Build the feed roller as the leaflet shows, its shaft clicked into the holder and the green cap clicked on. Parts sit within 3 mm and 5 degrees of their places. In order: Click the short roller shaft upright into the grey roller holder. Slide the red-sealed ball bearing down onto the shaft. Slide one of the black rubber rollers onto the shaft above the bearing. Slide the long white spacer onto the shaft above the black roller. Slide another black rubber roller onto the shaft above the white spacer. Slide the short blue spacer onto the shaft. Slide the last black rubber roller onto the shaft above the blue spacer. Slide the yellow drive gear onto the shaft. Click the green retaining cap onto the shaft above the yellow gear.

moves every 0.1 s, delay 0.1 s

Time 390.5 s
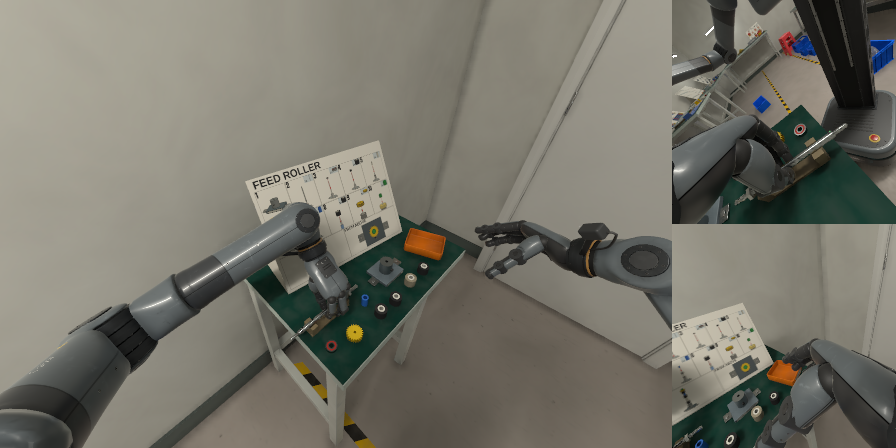C539 R575597345428566520527500596096t517487622i529606623m506607625r482607621e613596229 L491634337499600500430499571006t517463623i525442624m506441624r487459562e415594295 E507539

hold
Lm500504499r500499497
hold
hold
L501494500r500499499
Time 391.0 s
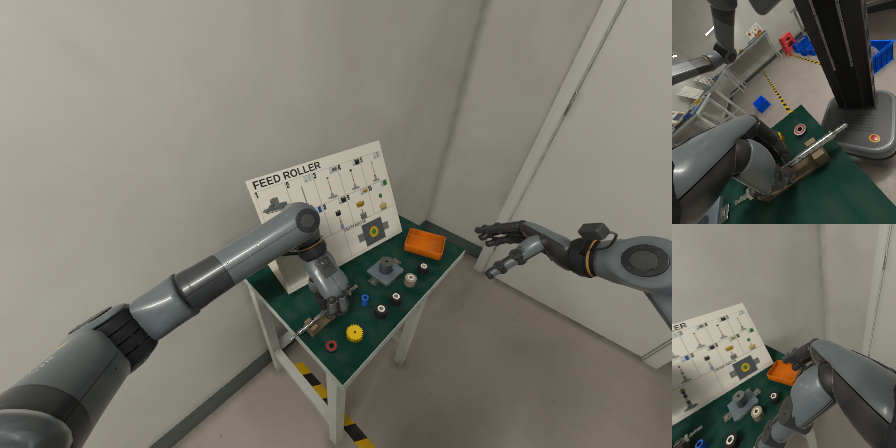C539 R575597345428566520527500596096t517487622i529606623m506607625r482607621e613596229 L491634337499600500430499571006t517463623i525441624m506441624r487459558e415594295 E507539

L501487501
L505479504
L508477506501501501500
L507483505504506504500
L505492502506510507500
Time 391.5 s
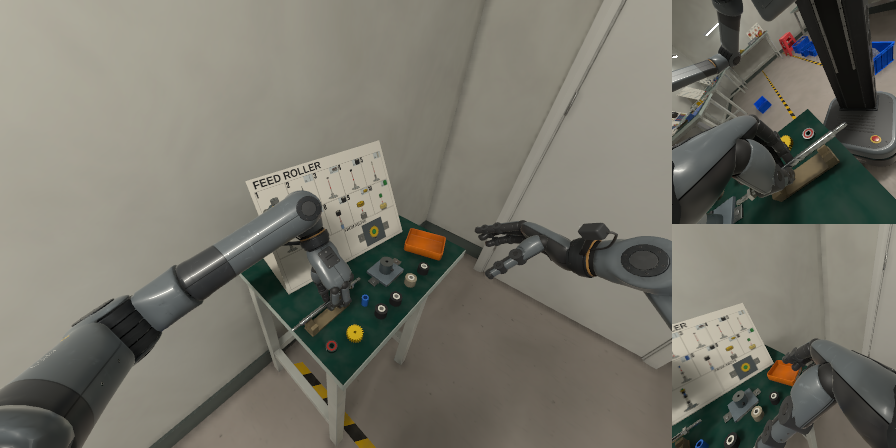C539 R575597345428566520527500596096t517487622i529606623m506607625r482607621e613596229 L493627338499600501430498572006t517463623i525442624m506441624r486457557e417591298 E507539

L505496501508512509500
L506496502509513510500e511482514
L508495503509514510500e511475517
L508494504509514510500e512473517
L509494504509514510500e515474516
